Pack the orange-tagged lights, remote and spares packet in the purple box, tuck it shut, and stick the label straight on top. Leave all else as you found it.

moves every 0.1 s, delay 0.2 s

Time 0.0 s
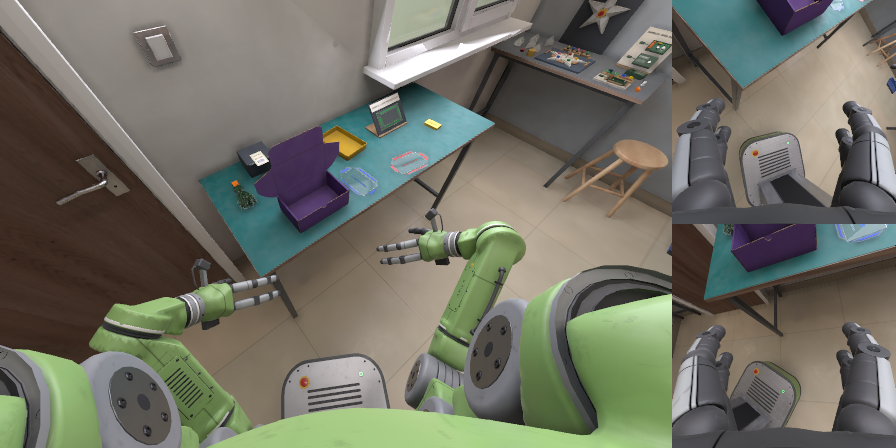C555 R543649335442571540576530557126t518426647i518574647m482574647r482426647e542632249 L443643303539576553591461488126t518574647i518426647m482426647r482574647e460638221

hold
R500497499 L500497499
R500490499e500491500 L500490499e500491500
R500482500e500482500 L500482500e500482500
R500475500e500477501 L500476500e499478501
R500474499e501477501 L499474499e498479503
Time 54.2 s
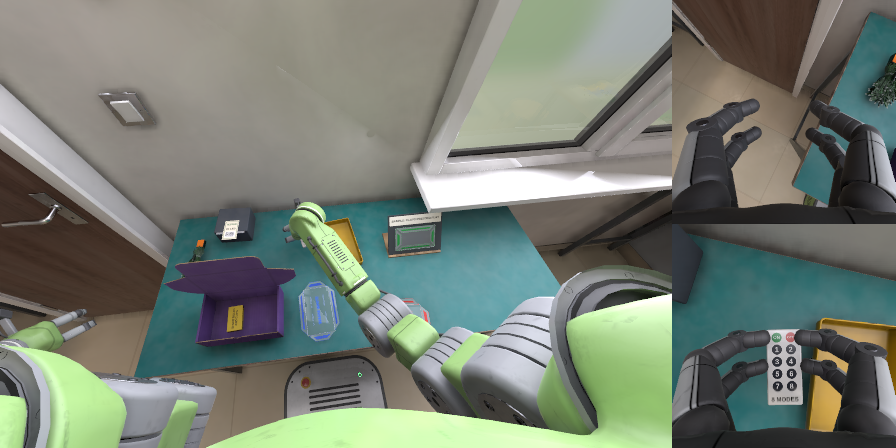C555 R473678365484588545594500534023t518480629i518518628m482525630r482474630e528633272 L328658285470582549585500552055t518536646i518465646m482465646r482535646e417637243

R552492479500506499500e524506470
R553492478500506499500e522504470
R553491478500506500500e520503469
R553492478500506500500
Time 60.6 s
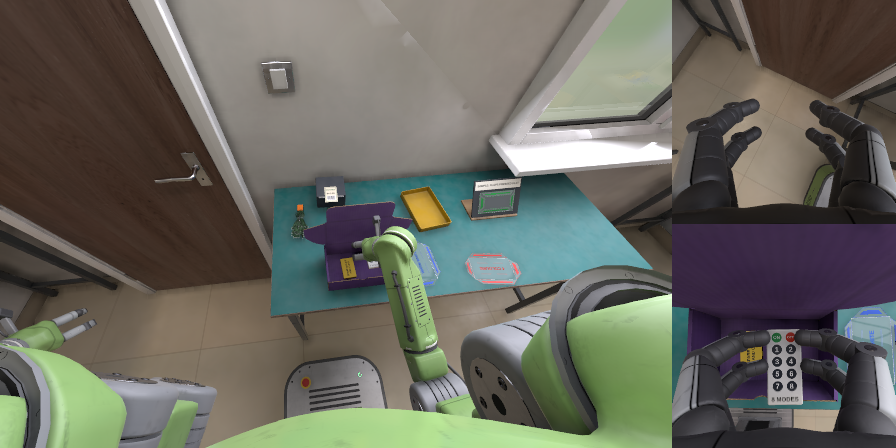C555 R526669343494588547599500514023t518480629i518518628m482525630r482474630e547636242 L329658285471582549586499552055t518536646i518465646m482465646r482535646e418637243

hold
hold
hold
hold
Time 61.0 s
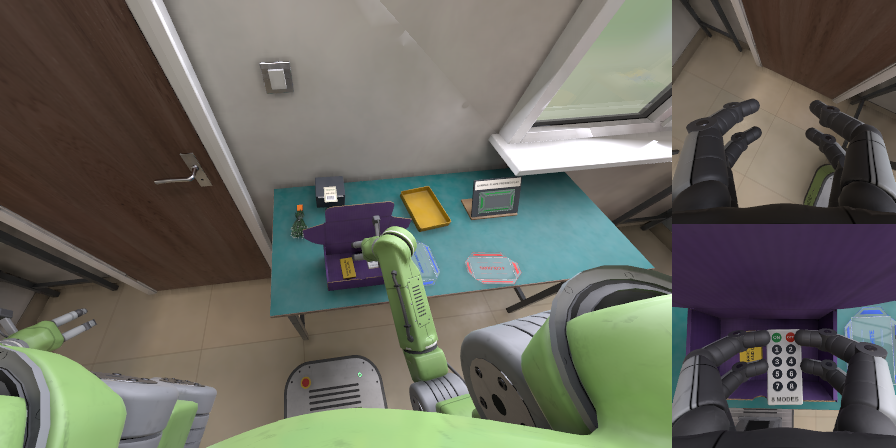C555 R524669343493588547599500514023t518480629i518518628m482525630r482474630e544636242 L328658285470582549585500552055t518536646i518465646m482465646r482535646e416637243

hold
hold
hold
hold
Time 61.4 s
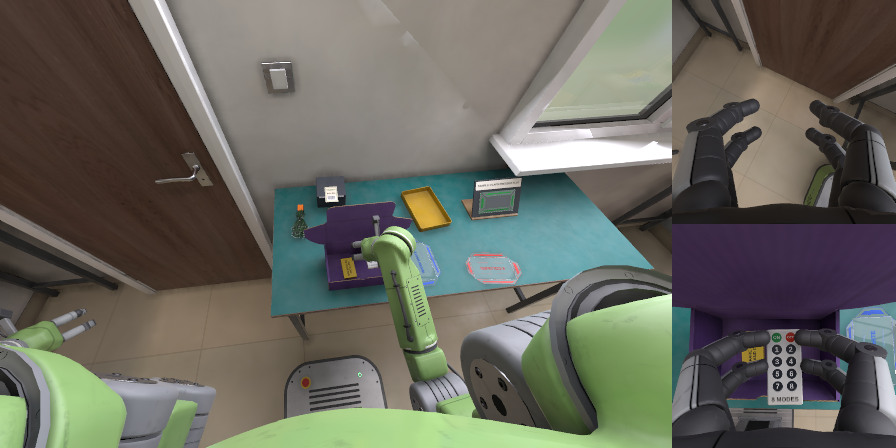C555 R525669343494588547599500514023t518480629i518518628m482525630r482474630e545636242 L328658285470582549585500552055t518536646i518465646m482465646r482535646e417637243

R500508501
R500517503
R501529505
R501538505
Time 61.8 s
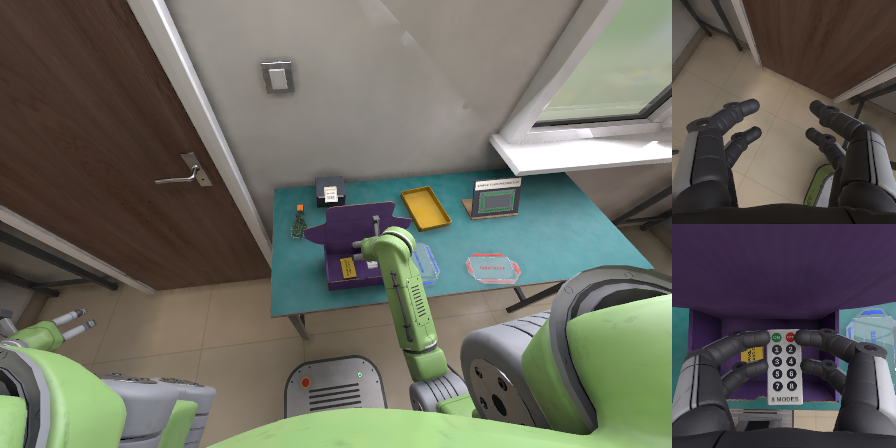C555 R525672344494588547599500514023t518480629i518518628m482525630r482474630e545637242 L328658285470582549585500552055t518536646i518465646m482465646r482535646e417637243

R501540503
R501537501
R501529500
R501520499
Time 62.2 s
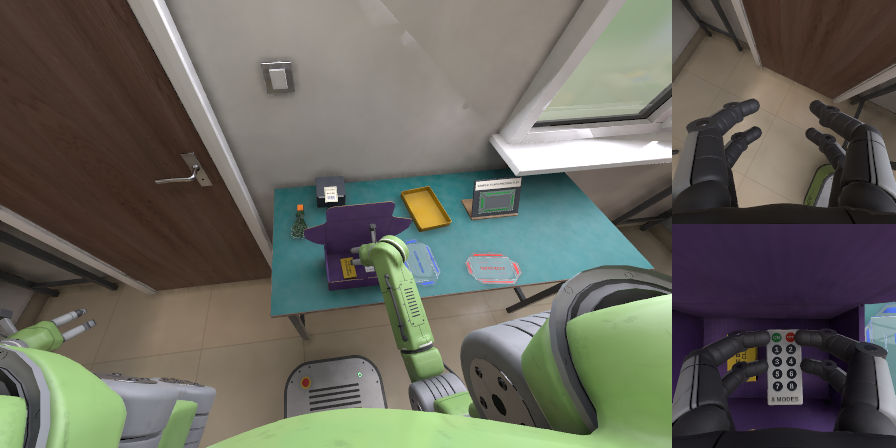C555 R525687346494588547599500514023t518480629i518518628m482525630r482474630e545638241 L328658285470582549585500552055t518536646i518465646m482465646r482535646e417637243

R501512498
R501508499
hold
hold
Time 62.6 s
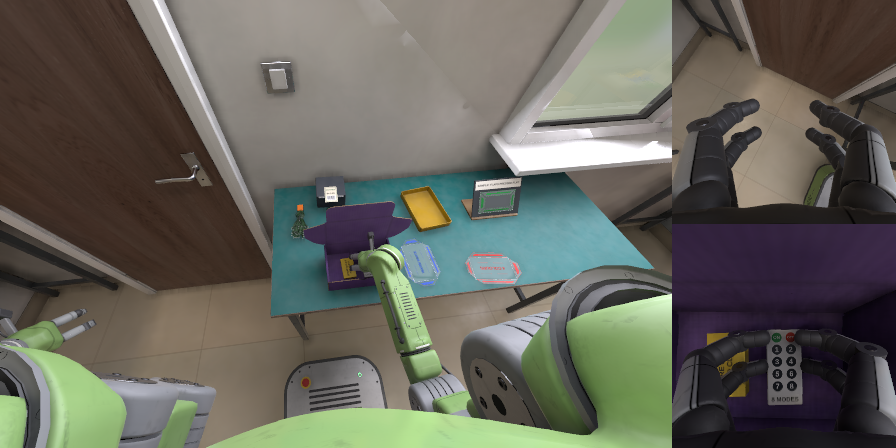C555 R524695346493588547599500514023t518480629i518518628m482526630r482474630e545639241 L328658285470582549585500552055t518536646i518465646m482465646r482535646e417637243

hold
Rr500508498
Rt500497501i500503501m500495499r500505499
Rt500493501i500509502m500501500r500499500
Rt500490502i500512503m500505501r500495501
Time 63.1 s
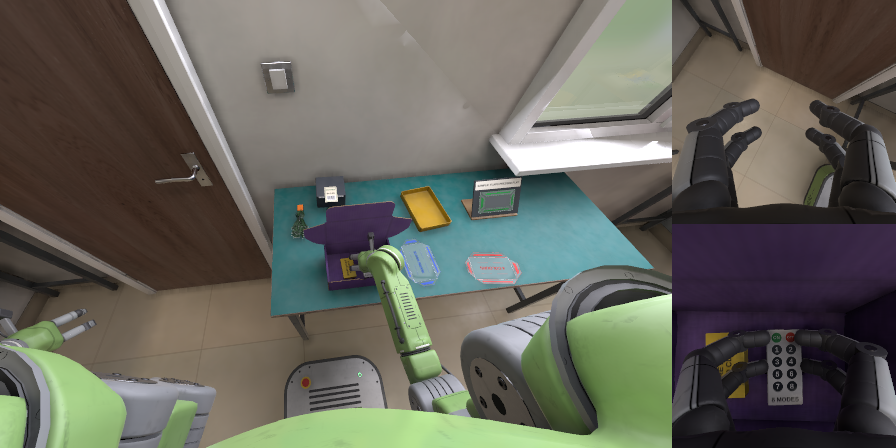C555 R524695346493588547599501514024t518479629i518518628m482526630r482474630e545639241 L328658285470582549585500552055t518536646i518465646m482465646r482535646e417637243

Ri500510502m500505500r500495501
Rm500504500r500494501
hold
Rm500501500r500494502
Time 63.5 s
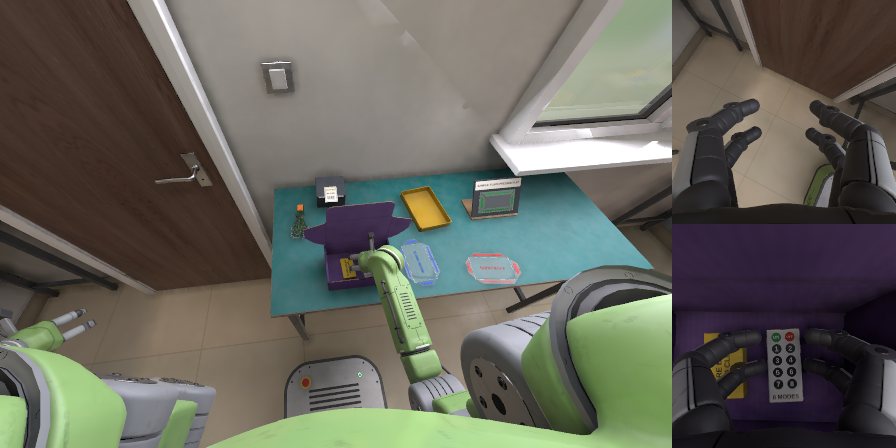C555 R525695346493588547599500514044t518469631i518530631m482530631r482472630e545639241 L328658285470582549585500552055t518536646i518465646m482465646r482535646e417637243

hold
hold
hold
R501496499r500497501 L507500505500501500500t500499500i500501500m500501500r500499500
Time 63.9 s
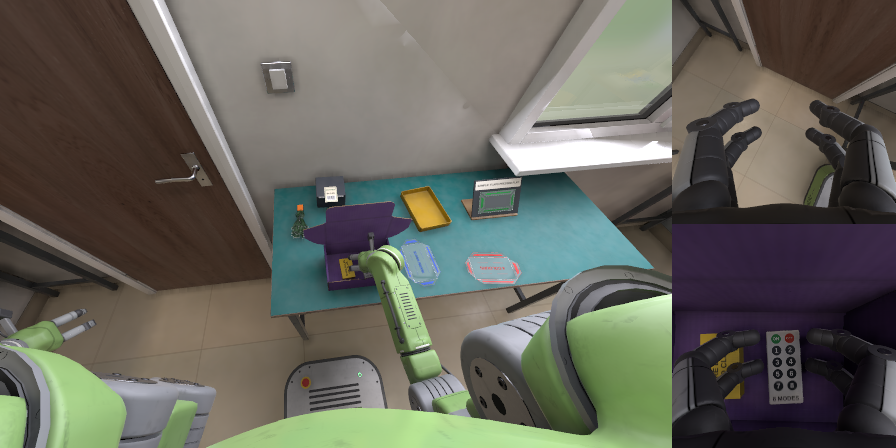C555 R525695346493588547599500514046t518469631i518531631m482531631r482468631e545639241 L328658285470582549585500552055t518536646i518465646m482465646r482535646e417637243

R501489499r500498501 L515500511500502500500t500494499i500508499m500508499r500492499
R501476498500500500500r500501500 L526501520499503500500t500498500i500501500m500501500r500499500
R501466497r500502499 L536502527499504500500t500494499i500508499m500508499r500492499
R504458495r500503499 L541502531499505500500t500502501i500497501m500497501r500503501
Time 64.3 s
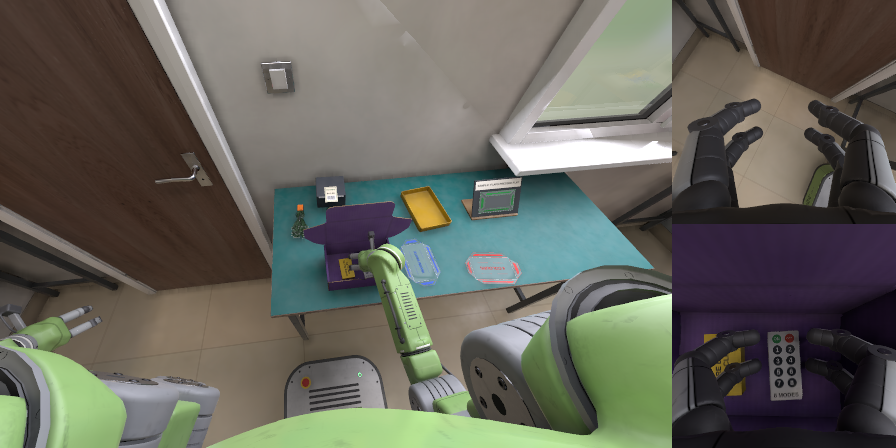C555 R525690346493588547599500514046t518469631i518531631m482531631r482466632e546638241 L334659290472582549587500550047t518532646i518469646m482469646r482531646e421638244

R507455493500497500500 L542503532499505500500
R516459491501491501500 L543504533499505499500
R527467491502485502500 L543504533499505499500
R539475491503478502500 L543503533499505499500
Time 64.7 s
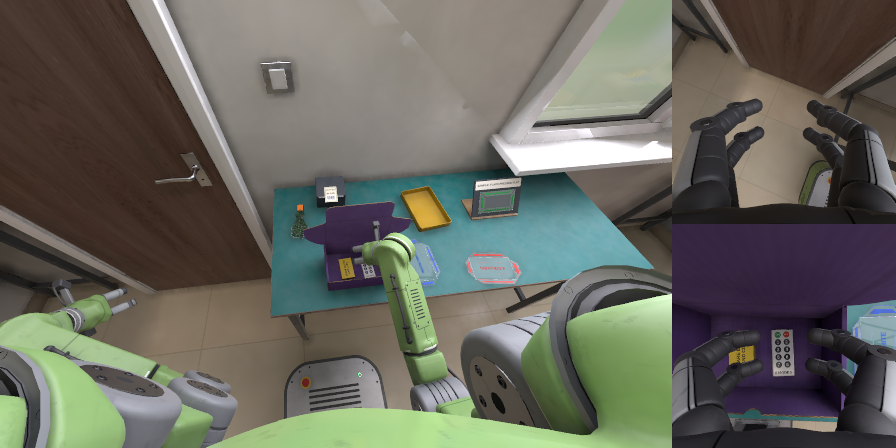C555 R527673343490588547598500520046t518469631i518531631m482531631r482469631e545636239 L352660303475583549590501544051t518534647i518467647m482467647r482533647e432640245

R546480492504474502500 L543503533500505499500
R548482493505474502500e493500520 L542503533500506499500
R548483493504475502500e502501529 L542503533499506500500
R548482491503480501500 L542504533499505500500
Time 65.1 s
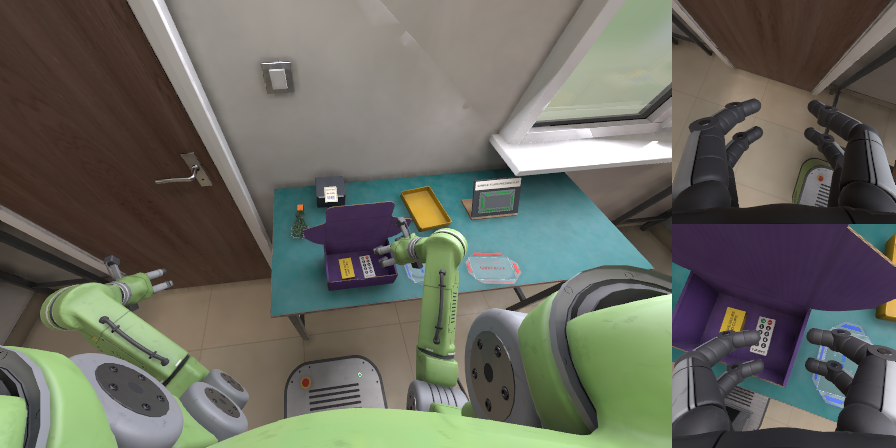C555 R545663339471584545585501552046t518469631i518531631m482531631r482469631e541635242 L370662318479584550593501537052t518534647i518466647m482466647r482534647e439641244

R546482490502485501500 L542504533499505499500
R537486491501491500500 L543504533499505499500
R526490493500495500500 L542503532500505499500
R513495496 L541503532500505499500
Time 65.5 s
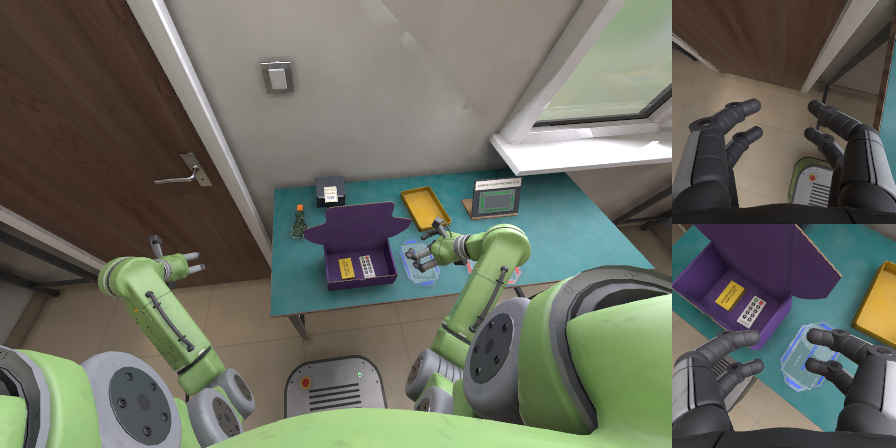C555 R563656335459582541571500571046t518469631i518531631m482531631r482469631e545633252 L388664332483586549595502530052t518534647i518466647m482466647r482534647e441641244

R504498498 L541503533499506499500
L542503533499506499500
L542503533499505499500
L542503533500505499500
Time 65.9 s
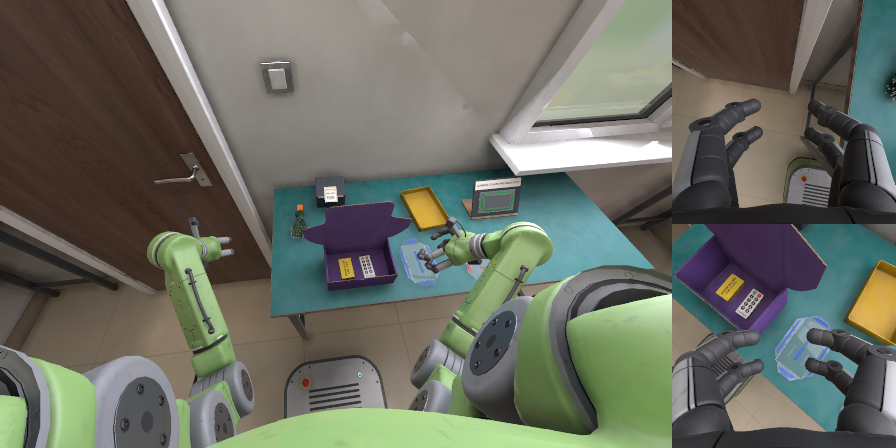C555 R566655334458582540569500572046t518469631i518531631m482531631r482469631e547632254 L407666346487587548597502523052t518534647i518466647m482466647r482534647e441641249

L542503533500505499500
L541503532499505499500
L541503532499505499500
L541503533499506499500
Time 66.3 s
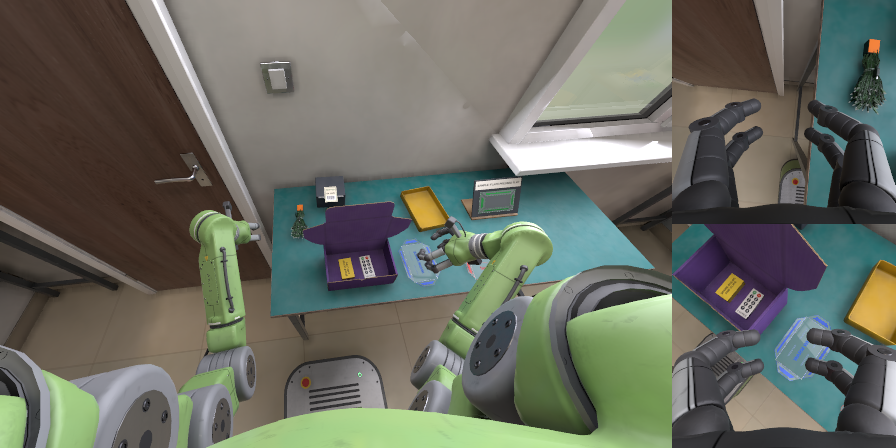C555 R566655334458582540569500572046t518469631i518531631m482531631r482469631e547632254 L425667360491587548599501516052t518534647i518466647m482466647r482534647e442639258

L542503533499506499500
L542503532499505499500
L541503532500505499500
L540503531500505499500
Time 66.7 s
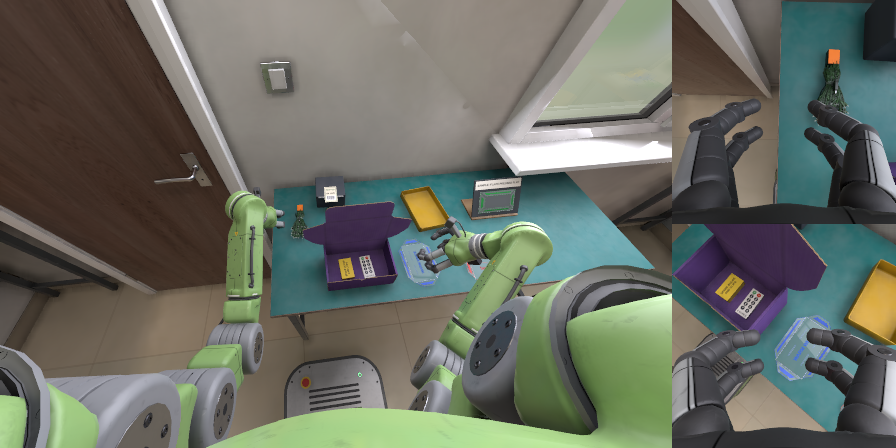C555 R566655334459582540569500572046t518469631i518531631m482531631r482469631e547632253 L444669374495589546600501509052t518534647i518466647m482466647r482534647e445635271

L537503529500505500500
L528502522500504500500
L518500514500502499500
L508500506500501499500
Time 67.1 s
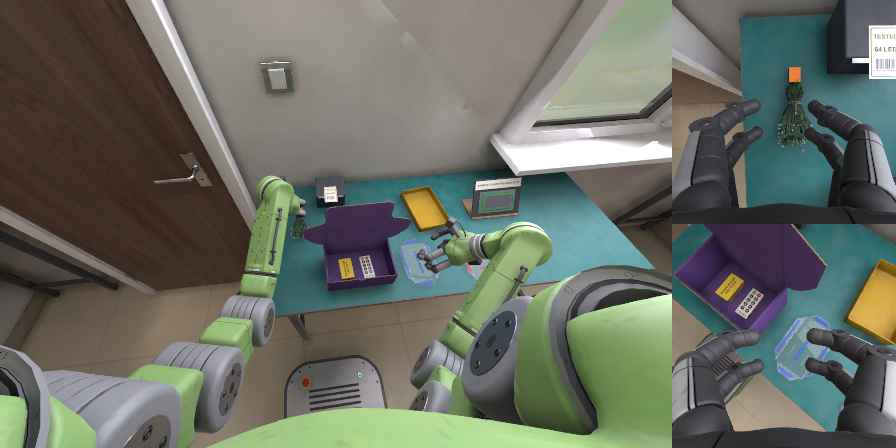C555 R566655334458582540569500572046t518469631i518531631m482531631r482469631e546632253 L459671386498589545600501502052t518534647i518466647m482466647r482534647e450629282

hold
hold
hold
hold
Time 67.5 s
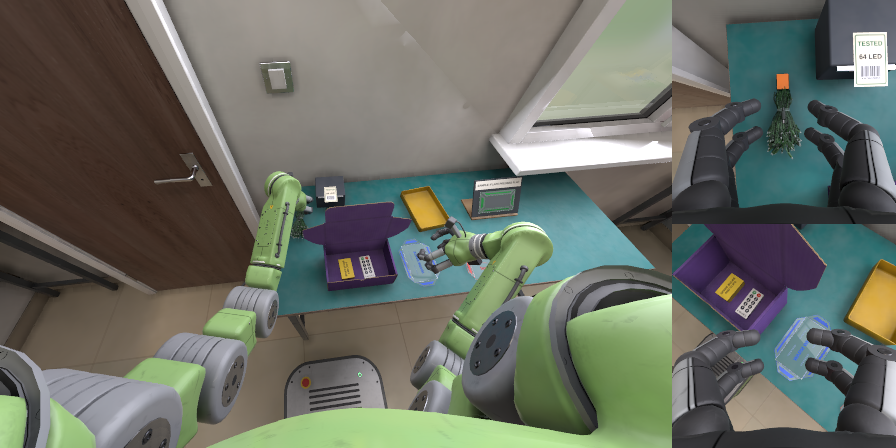C555 R566655334458582540569500572046t518469631i518531631m482531631r482469631e546632253 L462671388499589545600501501052t518534647i518466647m482466647r482534647e451628284

hold
R499499499 L499499499
R498499499 L498499499
hold
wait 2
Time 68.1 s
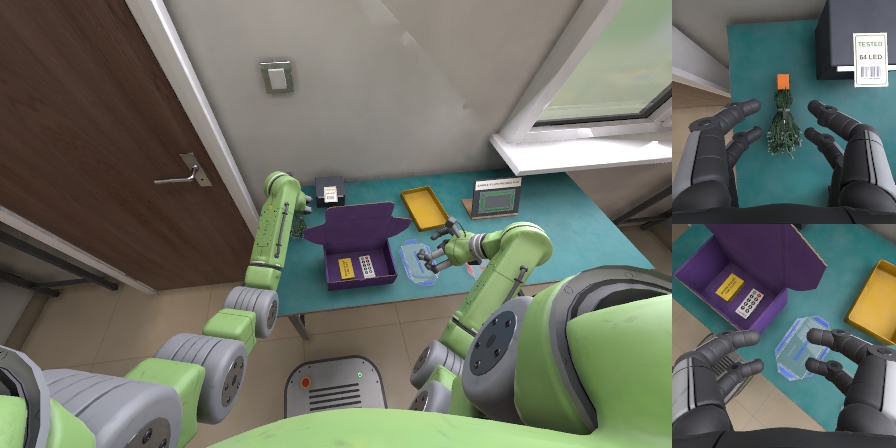C555 R565655334458582540569500572046t518469631i518531631m482531631r482469631e546632253 L461671388499589545600500501052t518534647i518466647m482466647r482534647e451628284

L499510504500499500500
L499521509
L499532514500498500500
L499537515500498499500
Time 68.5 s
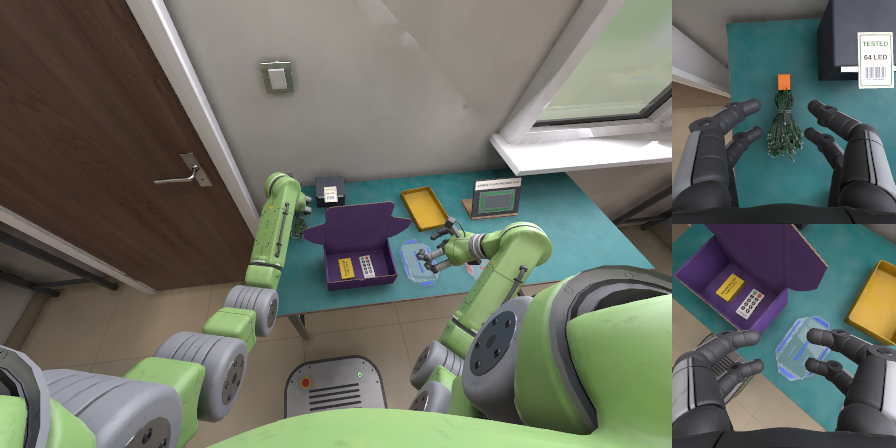C555 R565655334458582540569500572046t518469631i518531631m482531631r482469631e546632253 L461675390499589545600500502052t518534647i518466647m482466647r482534647e451628286

L499534511
L499526505501499500500
L499516501
L500509499
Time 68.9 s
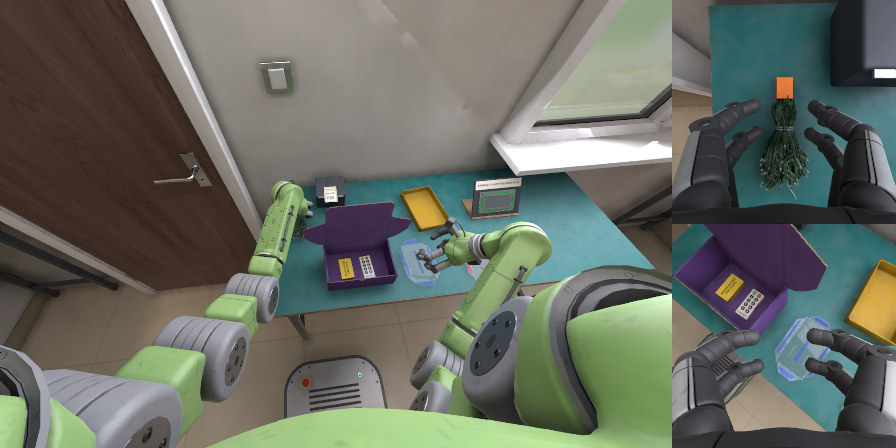C555 R565655334458582540569500572046t518469631i518531631m482531631r482469631e546632253 L461690395498589545600500505052t518534647i518466647m482466647r482534647e452625290

hold
hold
L499500499
hold
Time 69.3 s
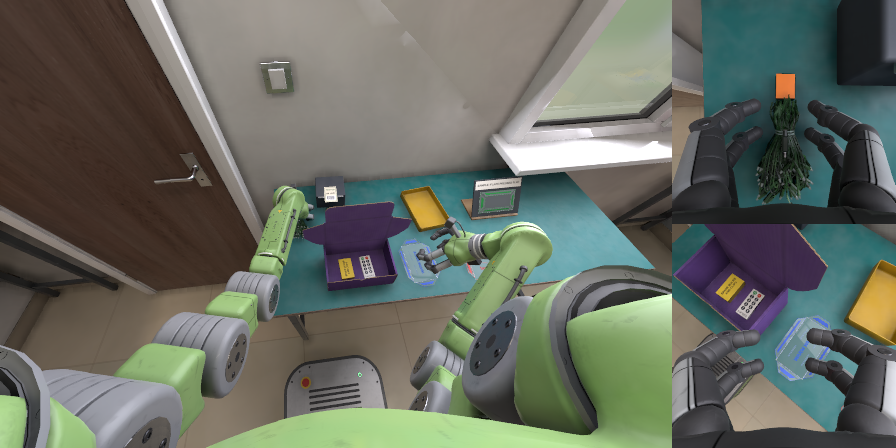C555 R565655334458582540569500572046t518469631i518531631m482531631r482469631e546632253 L461692395498589545600500505052t518534647i518466647m482466647r482534647e452624291

Lt500497500i500503500m500503500r500497500
Lt500491500i500508500m500508500r500492500
Lt500487500i500512500m500512500r500488500
L500499499t500487500i500512500m500512500r500488500
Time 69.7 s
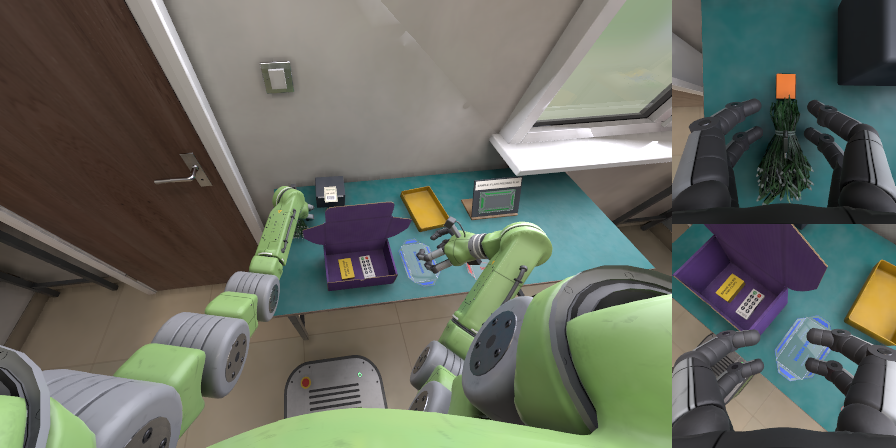C555 R565655334458582540569500572046t518469631i518531631m482531631r482469631e546632253 L461692395498589545600500505046t518531647i518469647m482469647r482531647e452624291

Lt500487500i500512500m500512500r500488500
Lt500494500i500511500m500511500r500489500
Lt500497498i500505498m500503499r500497499
Lt500493496i500511495m500507496r500494496
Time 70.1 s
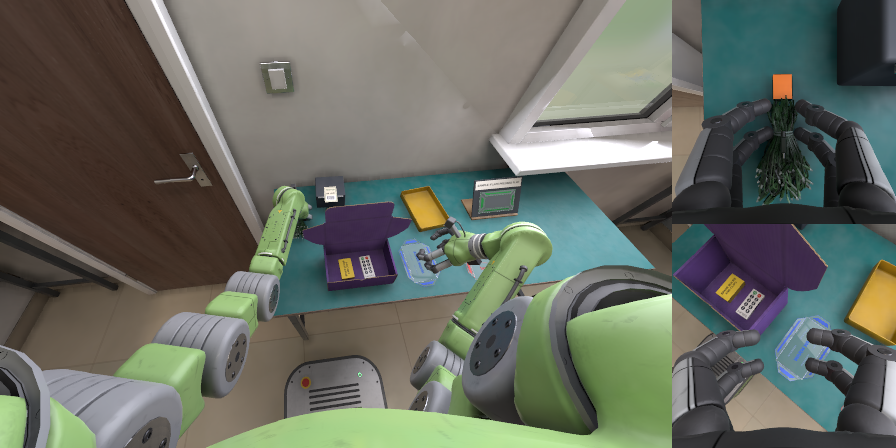C555 R565655334458582540569500572046t518469631i518531631m482531631r482469631e546632253 L461692395498589545600500505025t518519648i518478648m482481647r482518647e452624291

Lt500489495i500514494m500510495r500490495
Lt500491497i500511496m500507497r500493497
hold
hold
L499497499
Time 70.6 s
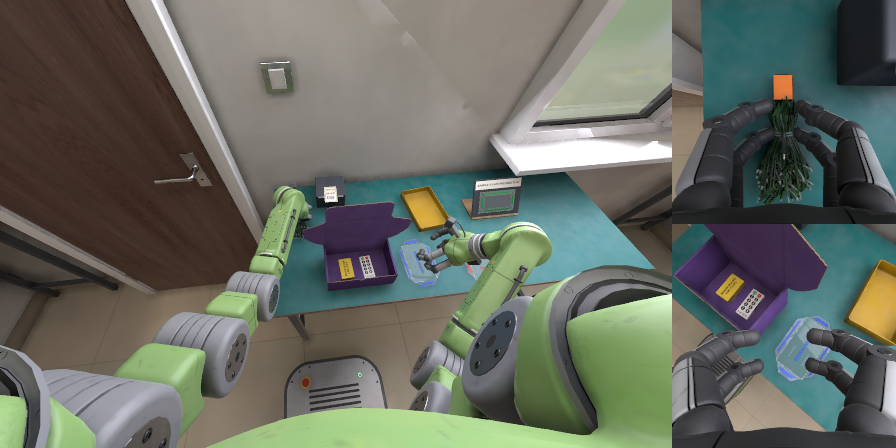C555 R565655334458582540569500572046t518469631i518531631m482531631r482469631e546632253 L461692395498589545600500505023t519518646i518480646m482483646r482517645e452624291

L499492499
L500482498
L500473496500501500500t500497499m500507497r500493497
L498467489500503500500m500508497r500492497
L494468480500505500500t500496498i500509497m500509496r500490496
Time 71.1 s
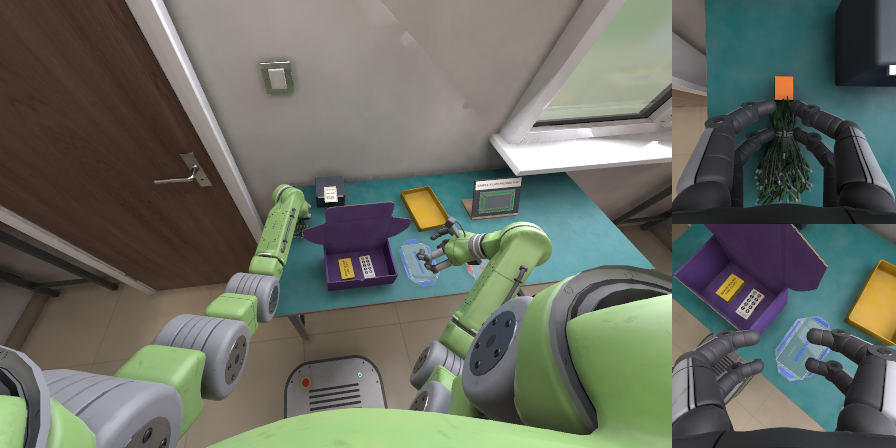C555 R565655334458582540569500572046t518469631i518531631m482531631r482469631e546632253 L461687395498589545600500505014t519514645i518483645m482483646r482517646e452625289

L490475468500510500500t500495498i500511496m500511496r500488496e492519473
L487483458500514500500t500494497r500487495e489522465
Re501500501 L486488452499516500500e489521462
R499499499 L485489451499517500500
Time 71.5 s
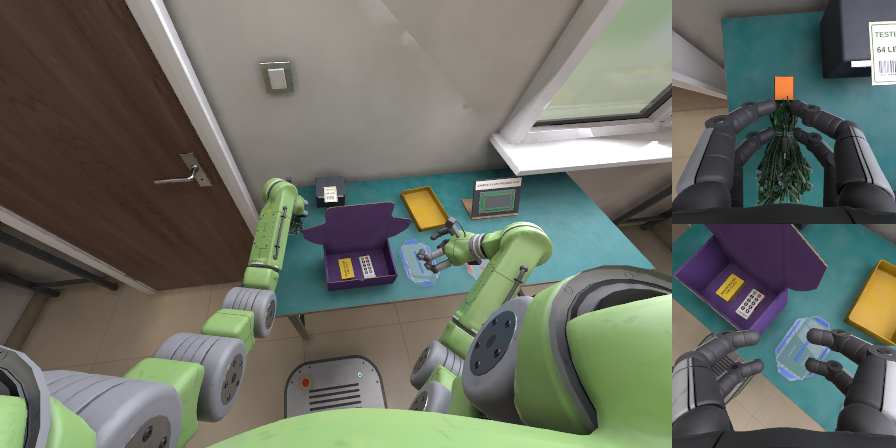C555 R565654334458582540569500572046t518469631i518531631m482531631r482469631e546631253 L458675385503589546600500493014t519514645i518484645m482484645r482517645e448632277

L485491449499518500500
L485491449499518500500
L487491450499517500500
L491492451500516500500
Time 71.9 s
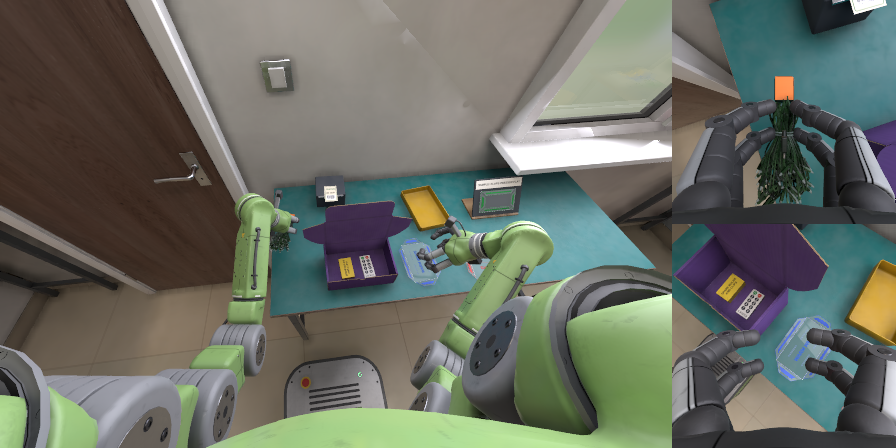C555 R565654334458582540569501572046t518469631i518531631m482531631r482469631e546631253 L453670364514589544595500469014t519514645i518483645m482484645r482517645e444638261

L500494452500515500500
L511495453499514500500
L521495455499512500500
L528496457499510500500
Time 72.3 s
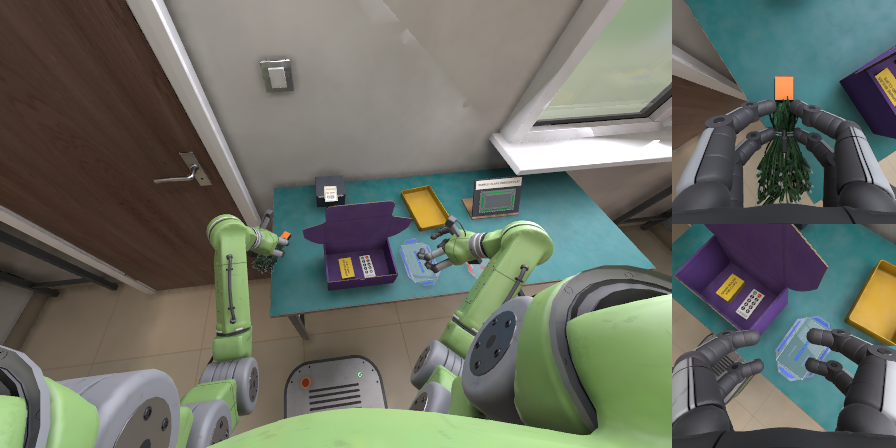C555 R565654334458582540569500572046t518469631i518531631m482531631r482469631e547631253 L451667344523589540586501448014t519514645i518483645m482484645r482517645e444640245

L531497460499510500500
L533497465499511499500
L537497479499513499500
L542497493499516499500
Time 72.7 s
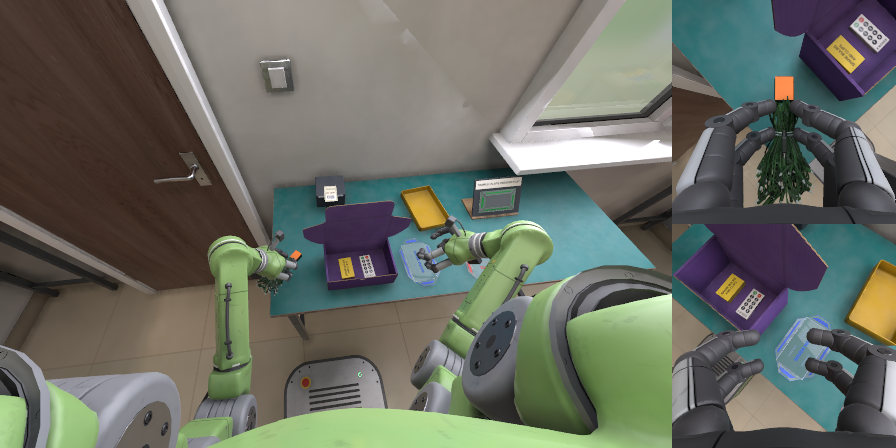C555 R565654334458582540569500572046t518469631i518531631m482531631r482469631e546631254 L462666326528589536577501436014t519514645i518483645m482484645r482517645e445639232

L546498506499518500500
L549498514500519500500
L550497517500519499500
L550496516500519499500
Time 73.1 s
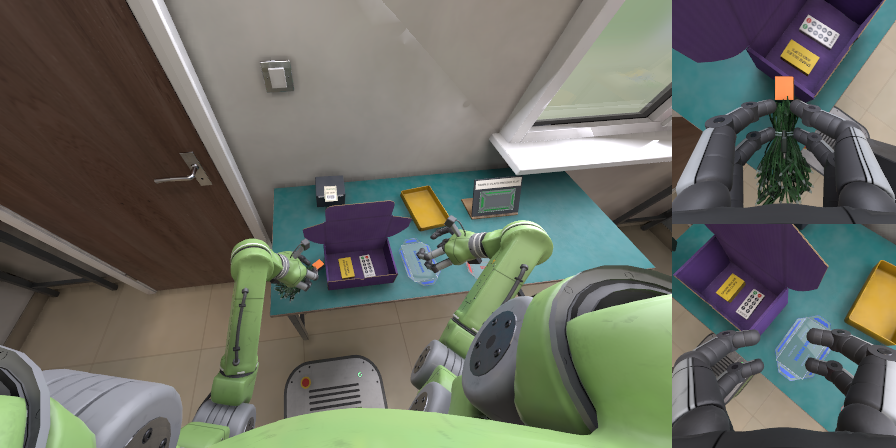C555 R565654334459582540569500572046t518469631i518531631m482531631r482469631e547631254 L481665324536589527560501420014t519514645i518483645m482484645r482517645e445639240

L550496516500519499500
L550496516500519499500
L549496515500518499500
L545496514500517500500
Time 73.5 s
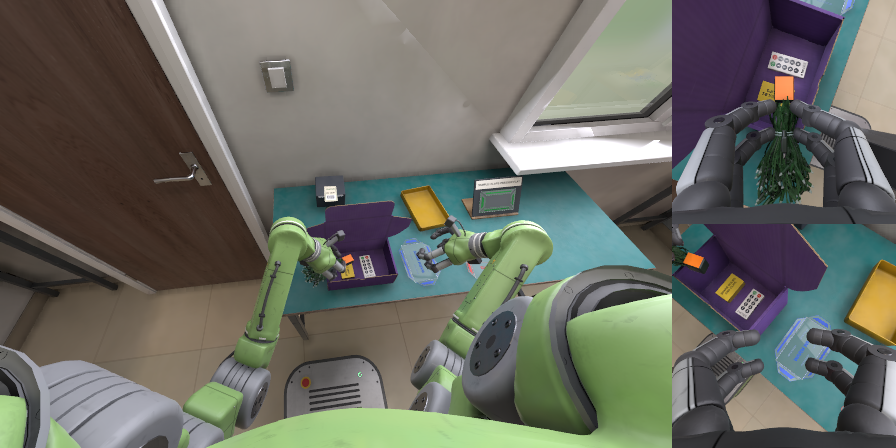C555 R565654334458582540569500572046t518469631i518531631m482531631r482469631e546631253 L502664330542589516535500406014t519514645i518483645m482484645r482517645e451637256

L534496511500513500500
L522497507500508499500t499494498i500512495r500488496
L510499503501504499500
hold
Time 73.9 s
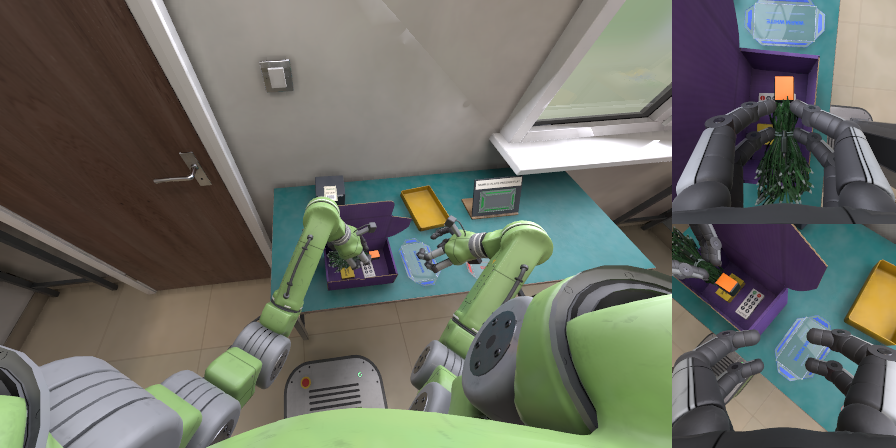C555 R565654334458582540569500572046t518469631i518531631m482531631r482469631e546631253 L519662335544589506514500401014t519514645i518483645m482484645r482517645e459633267

hold
hold
L498510504
L497523507
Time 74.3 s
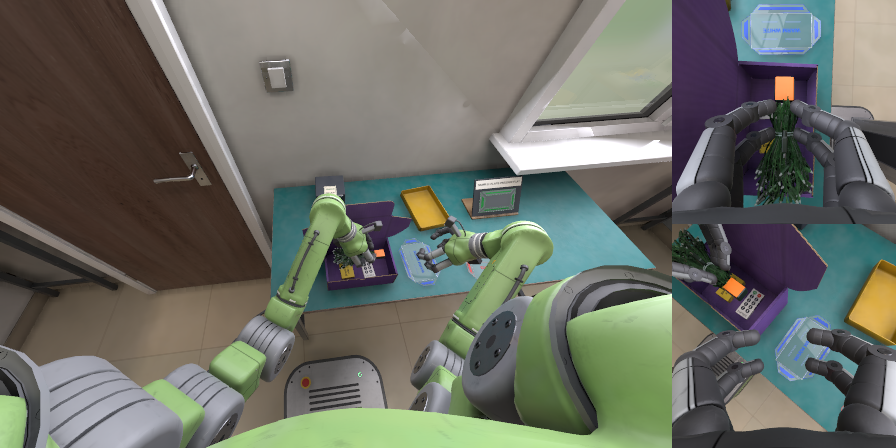C555 R565654334458582540569500572046t518469631i518531631m482531631r482469631e546631253 L521662336545589506512500401014t519514645i518484645m482484645r482517645e459633268

L497537506
L499544504500500500500
L499540501
L499530499
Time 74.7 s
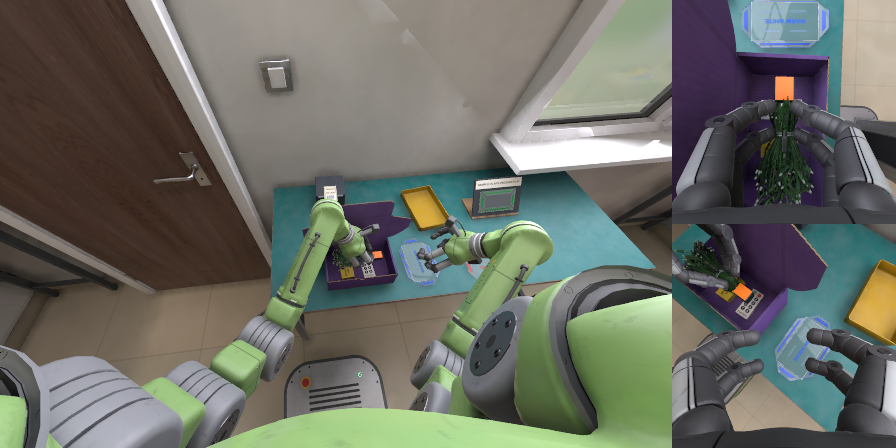C555 R565654334458582540569500572046t518469631i518531631m482531631r482469631e546631253 L520674338545589505512500401014t519514645i518484645m482484645r482517645e458634267

L500520499
L500512499
hold
hold
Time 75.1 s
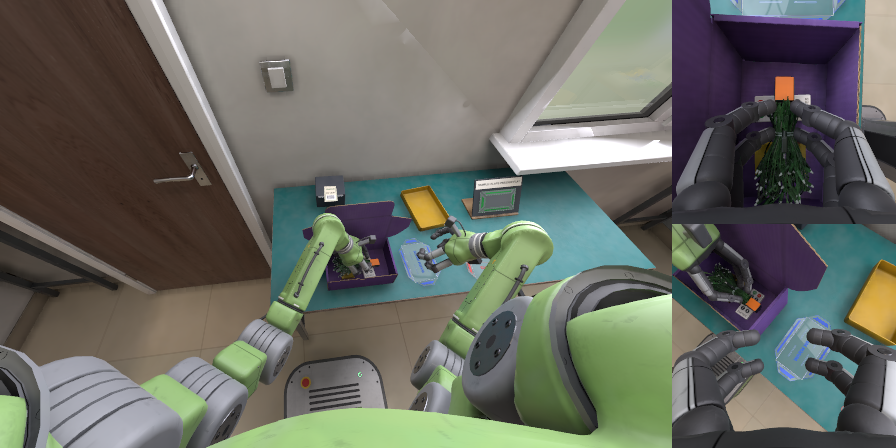C555 R565654334458582540569500572046t518469631i518531631m482531631r482469631e546631253 L520686339545589505512500401014t519514645i518484645m482484645r482517645e458636266

L499499499
hold
Lt500495498i500509497m500508498r500491497
Lt500498499i500503499m500503499r500497499
Lt500501500i500499500m500499500r500501500
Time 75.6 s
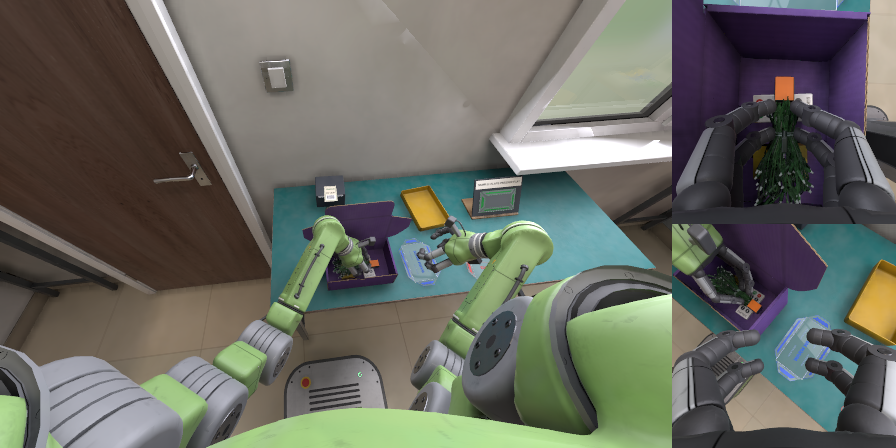C555 R565654334458582540569500572046t518469631i518531631m482531631r482469631e546631253 L520687339545589506512500401014t519514645i518484645m482483645r482517645e458636266

Lt500502500i500499500m500499500r500501500
Lt500503500i500498500m500498500r500502500
Lt500503500i500497500m500498500r500502500
Lt500507501i500493501m500494500r500506500
